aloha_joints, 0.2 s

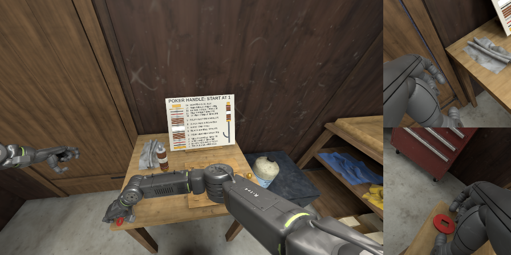R joints 57 -6 -93 72 73 -44 -9, 361 234 0, -14 3 -99, 6 100 2, 24, tips 13 14 90, 13 64 91, 5 37 62, -8 34 55, -18 33 50. L joints 85 79 -90 93 110 -48 -3, 524 370 201, -9 -33 -94, -97 25 0, 25, tips 13 -13 91, 14 -65 92, 5 -36 62, -8 -33 56, -18 -33 50. Torso joints 719. Base. Camera 138 -15 622, 76 -16 -62, -21 -98 0
[1.481, 1.376, -1.572, 1.625, 1.927, -0.845, -0.047, 0.31, 0.013, -0.013, 0.091, 0.014, -0.065, 0.092, 0.005, -0.036, 0.062, -0.008, -0.033, 0.056, -0.018, -0.033, 0.050, 0.996, -0.109, -1.625, 1.249, 1.266, -0.766, -0.166, 0.29, 0.013, 0.014, 0.090, 0.013, 0.064, 0.091, 0.005, 0.037, 0.062, -0.008, 0.034, 0.055, -0.018, 0.033, 0.050, 0.719, 0.000, 0.000, 0.000]

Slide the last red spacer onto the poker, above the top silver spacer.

[1.480, 1.375, -1.572, 1.624, 1.928, -0.845, -0.048, 0.32, 0.013, -0.013, 0.091, 0.014, -0.065, 0.092, 0.005, -0.037, 0.061, -0.009, -0.033, 0.056, -0.018, -0.033, 0.050, 0.989, -0.112, -1.627, 1.236, 1.265, -0.759, -0.175, 0.30, 0.013, 0.014, 0.090, 0.013, 0.064, 0.091, 0.005, 0.036, 0.062, -0.008, 0.034, 0.054, -0.018, 0.033, 0.050, 0.719, 0.000, 0.000, 0.000]
